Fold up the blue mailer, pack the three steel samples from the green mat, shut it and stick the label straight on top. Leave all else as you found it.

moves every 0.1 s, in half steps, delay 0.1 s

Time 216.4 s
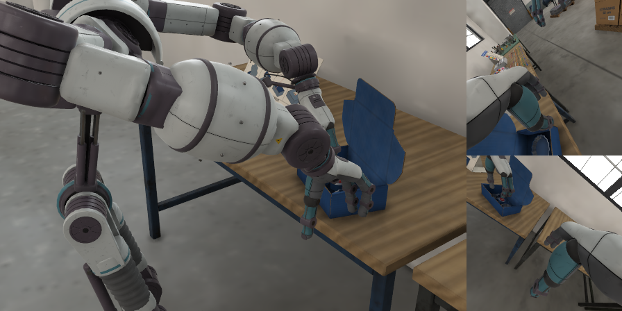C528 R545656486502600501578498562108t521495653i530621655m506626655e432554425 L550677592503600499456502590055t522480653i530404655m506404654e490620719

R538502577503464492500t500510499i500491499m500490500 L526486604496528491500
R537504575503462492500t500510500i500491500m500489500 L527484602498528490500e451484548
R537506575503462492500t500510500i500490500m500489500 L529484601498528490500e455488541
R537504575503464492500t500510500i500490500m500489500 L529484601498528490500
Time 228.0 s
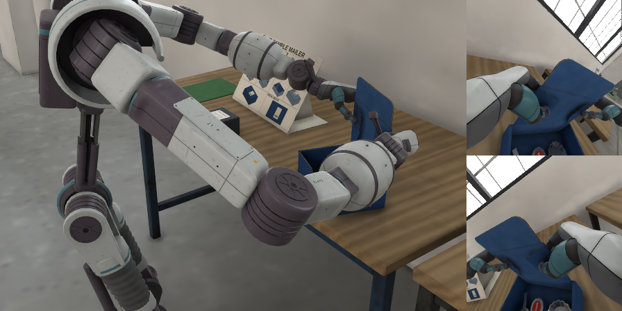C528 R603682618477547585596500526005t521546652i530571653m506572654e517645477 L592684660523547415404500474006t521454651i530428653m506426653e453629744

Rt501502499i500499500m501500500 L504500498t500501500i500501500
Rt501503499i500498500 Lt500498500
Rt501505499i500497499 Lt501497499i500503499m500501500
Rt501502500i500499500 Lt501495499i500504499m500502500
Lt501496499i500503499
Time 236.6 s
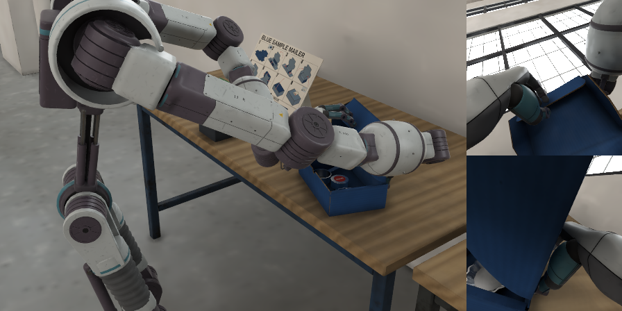C528 R605720637469593518484476596100t521498653i530618655m506618654e536646552 L579681638593529523472596493015t521459652i530424654m506423655e486634717

L468440496493500525500t500511501i500491501m500490499e470476541
L477436497492500532500t500511500i500490500m500487499e482456538
L488440497492500536500t500511500i500490500m500486500e488446533
L499448498491500539500t500509500i500492500m500491501e495446528
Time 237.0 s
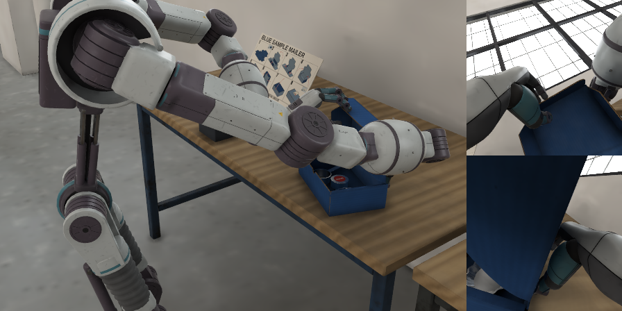C528 R604719637469593518483476596100t521498653i530618655m506618654e536646552 L573669637587544521457590489038t521472653i530413654m506413653e481629725

L507454501491500539500t500505500m500497502e499444522
L512460503491500539500t500501500e502444519
L517458504491500539500i500499500e502442514
L519462505491500539500e503444512
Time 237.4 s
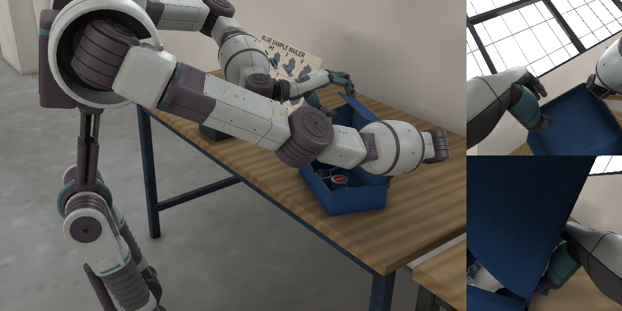C528 R605720637469593518484476596100t521498653i530618655m506618654e536646553 L574660637571568518434574484054t521479653i530406654m506404654e480617730

L522466506490502537500e506446508
L522474506491502539500e509448505
L524480505491500539500e511454500
L527482506491500539500e511456495
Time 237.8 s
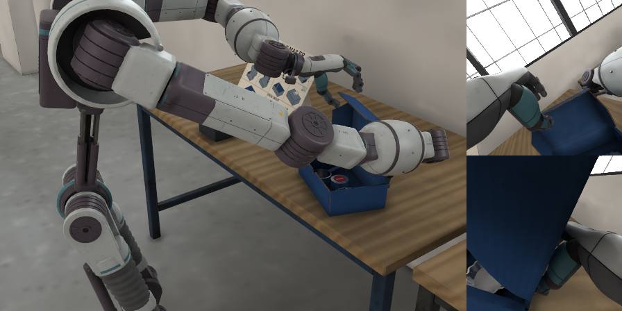C528 R604720637469593518484476596100t521498653i530618655m506618654e536646552 L577654638550586513417552480054t521479653i530405654m506405655e481606732

L527490506491500539500e512462493
L527498506489500540500e515470489
L527502508490500537500e518476486
L532504508490500537500e522478482
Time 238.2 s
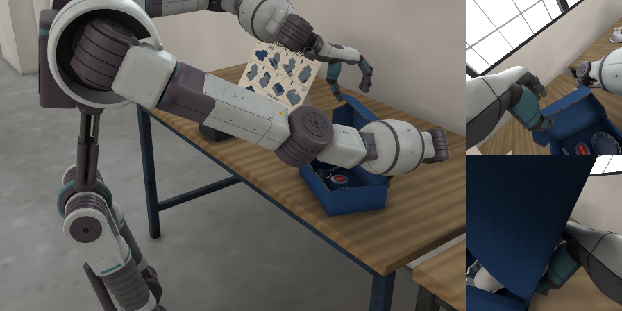C528 R604720637469593518484476596100t521498653i530618655m506618654e536645553 L581653639524597506406525477054t521479653i530405654m506405655e484598730

L532508508491500539500
L534508507491500539500
L535506506490500537500
L534508509490500537500
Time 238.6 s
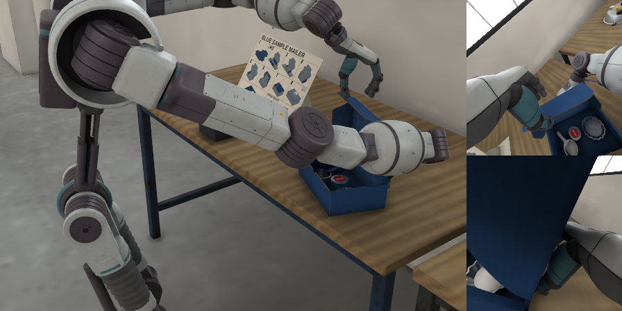C528 R604720637469593518484476596100t521498653i530618655m506618654e536646552 L587654640496600499403496476054t521479653i530405654m506405655e490594725

L532510508491500534500
L522506506494500522500
hold
hold
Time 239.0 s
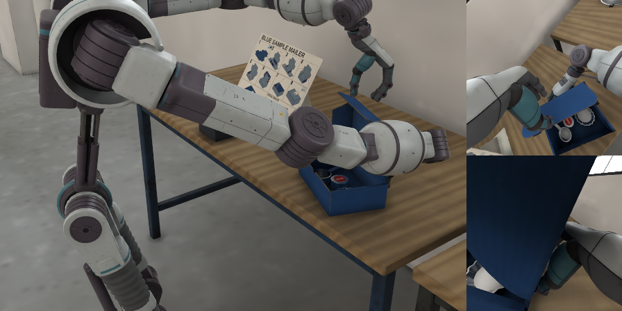C528 R605720637469593518484476596100t521498653i530618655m506618654e536646552 L592655642473596493407472477054t521479653i530405654m506405655e496595718

hold
hold
hold
hold
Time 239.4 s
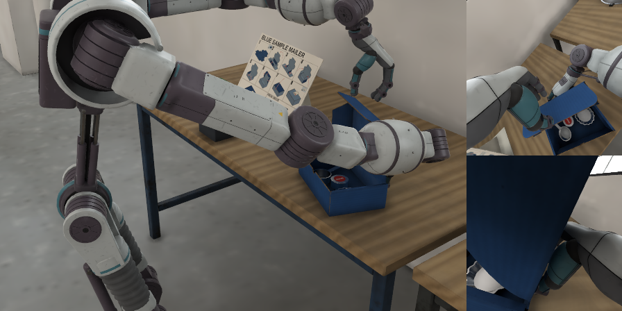C528 R604720637469593518484476596100t521498653i530618655m506618654e536646552 L592655642473596493407472477054t521479653i530405654m506405655e496595718

R502502499
R500502500 L500500500
hold
hold
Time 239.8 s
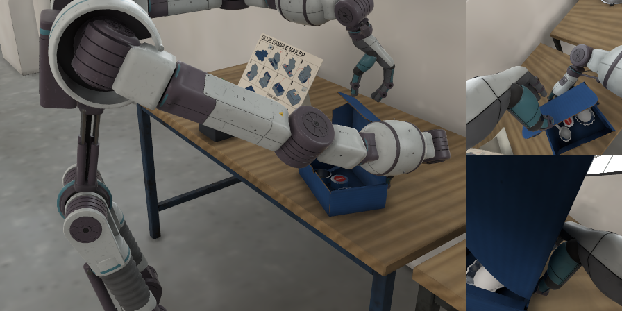C528 R605720637469593518484476596100t521498653i530618655m506618654e536646553 L592655642473596493407472477054t521479653i530405654m506405655e496595718

hold
L509518500496500515500t500498500m500501500
L516534502493500529500t501495500i500503500m500502500e529510461
L516542502495500528500t500499500i500501500m500501500
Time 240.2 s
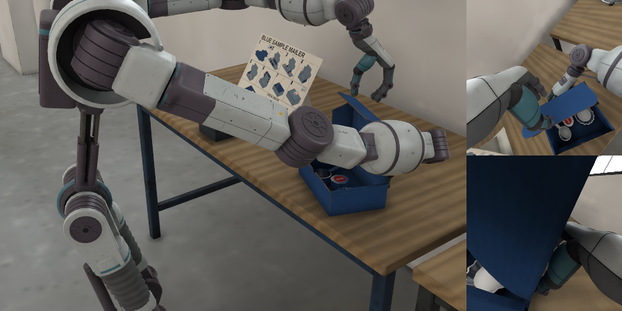C528 R604720637469593518484476596100t521498653i530618655m506618654e536646553 L593656642470595492408469478053t521479653i530405654m506405655e497595716

L512540502496502517500
L500540500
R498498501 L491538500500500500500
L488536498502498495500
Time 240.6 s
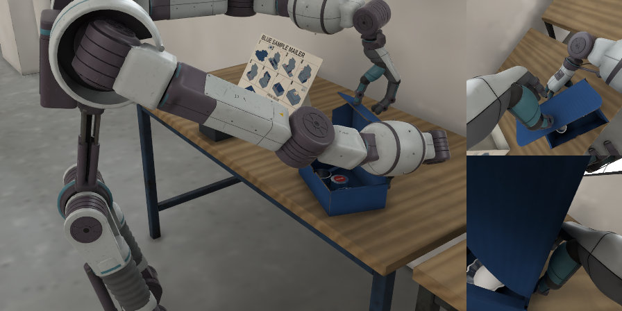C528 R605721637469593518484476596100t521498653i530618655m506618654e536646553 L594665642456589489413455480051t521478653i530406654m506406655e501599711

L490540498501500493500
L493544499502500495500e491516510
L496538500501500493500t500499500e491510510
L481526495505500482500
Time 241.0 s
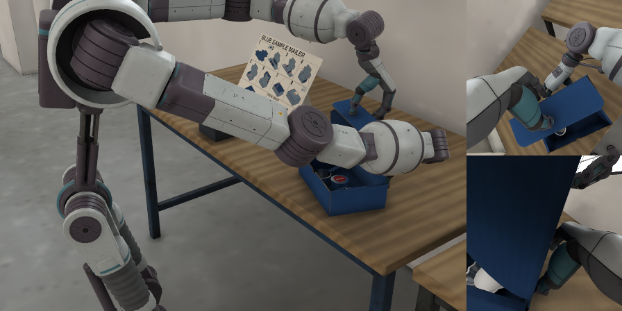C528 R604720637469593518484476596100t521498653i530618655m506618654e536646553 L592673642459591490412458479052t521479653i530406654m506406655e500603712

L461516491508500468500t500498500
L445516489507500462500
L442518488507500462500t501497500
L447522488509500461500
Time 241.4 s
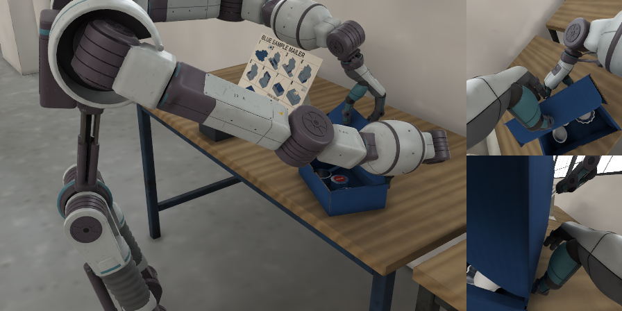C528 R604720637469593518484476596100t521498653i530618655m506618654e536645553 L587677640477597495406476477052t521479653i530406654m506406655e493604720

L451526487509500461500
L451534487508500464500e469530524
L451542487508500468500t500500499i500499500m500499500e473536518
L453550488507500471500t500501500e476544510
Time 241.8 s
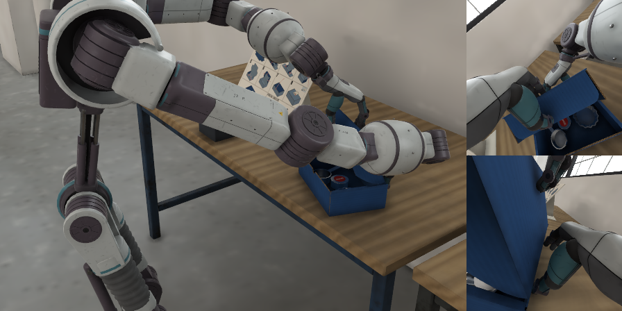C528 R604720637469593518484476596100t521498653i530618655m506618654e536646553 L577682638503600501403504476051t521478653i530406654m506405655e485610727

L456558489506500473500i500498500m500498500e476554506
L463562490506500473500t501501500i500498500e479558502
L471558493507500475500t501501500m500499500e483556496
L483538496504500483500e489536496
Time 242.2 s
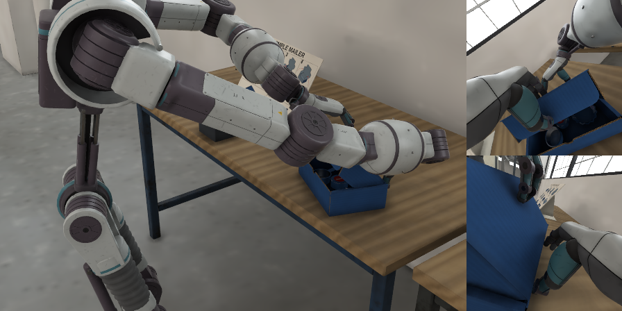C528 R604720637469593518484476596100t521498653i530618655m506618654e536645553 L568692636523597506406524477057t521481653i530403654m506403655e481620728

hold
Lt500497500
Lt500493500i500503500m500502500
L500506500500500500500t500494500
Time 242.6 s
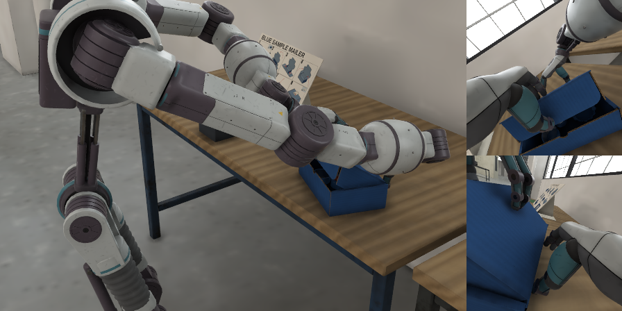C528 R605720637469593518484476596100t521498653i530618655m506618654e536645553 L566697635531595507408531478060t521483653i530402654m506402655e479624728

L496514500500500496500t500498500i500501500m500501500
L491524500503500492500t500501500i500499500m500499500
L487528499502500490500m500499500
L488526498502498490500
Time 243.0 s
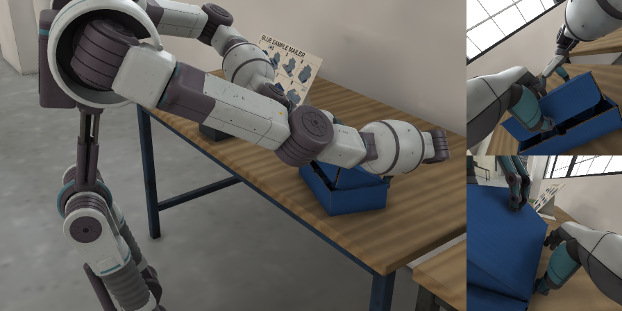C528 R604720637469593518484476596100t521498653i530618655m506618654e536646553 L565699635533594508409534478061t521484653i530403654m506402655e478626728

L493518499499498498500t500499500i500499500
L495508498497500508500t500501500i500497500m500498500
L496502500497500514500t500502500i500496500m500497500e505482502
L495504498496500517500
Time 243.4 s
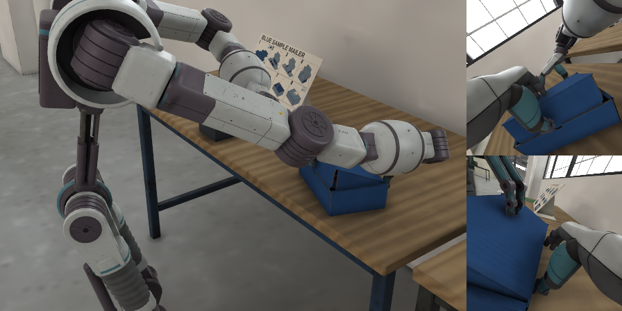C528 R605720637469593518484476596100t521498653i530618655m506618654e536646553 L563702635535593508409536478067t521486653i530400654m506399655e477629728

L493508499496500515500t500503500i500495500m500497500
L490512498497500512500t500502500
L490518498498500510500t500503500i500495500m500497500
L490520498t500502500i500498500
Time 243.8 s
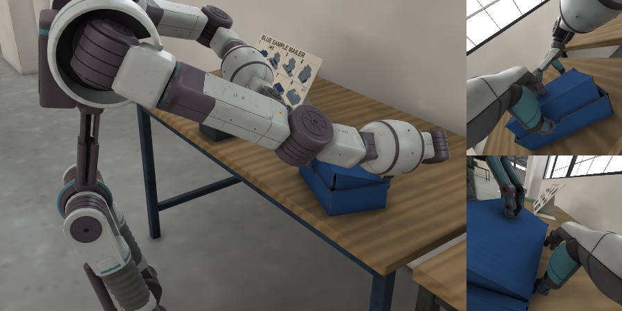C528 R604720637469593518484476596100t521498653i530618655m506618654e536645554 L561704634526596506406527477075t521489653i530394654m506393654e478627728

L490526498500500500500t500501500i499500500
L492528497500500496500i500501500e498516496
L495528498501500493500m500502500
L497526499502500490500i500501500m500503500
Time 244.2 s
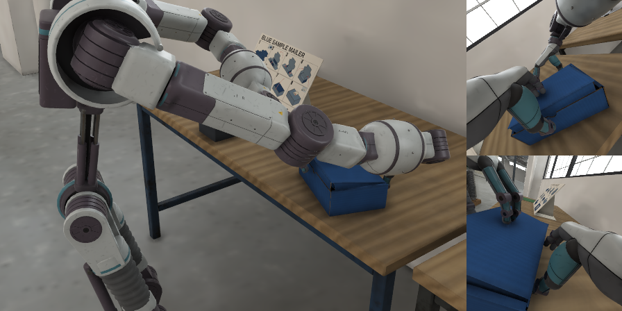C528 R604720637469593518484476596100t521498653i530618655m506618654e536645553 L559708634526596506406526477079t521491653i530393654m505390654e477630727

L497524499502500490500m501504500
L497522499502500490500
L498516501m501504500
hold
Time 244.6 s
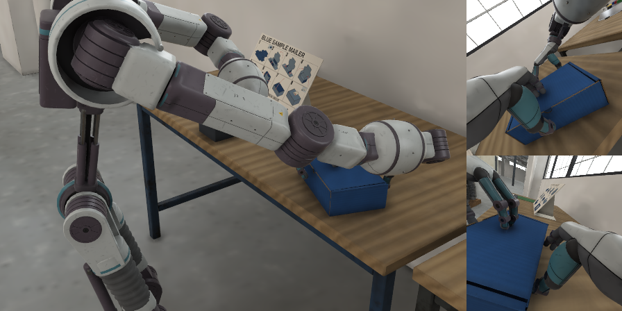C528 R605720637469593518484476596100t521498653i530618655m506618654e536646553 L559713634532594508408533478078t521491653i530393654m506392654e476634726

Lm500504500
Lm500505500
R503494497t500503500i500498500m500498500 L498498501t500503500i500497500m500502500
R515464480t500506500i500495500m500494500 L491462500t500506500i500494500m500498500e502478510
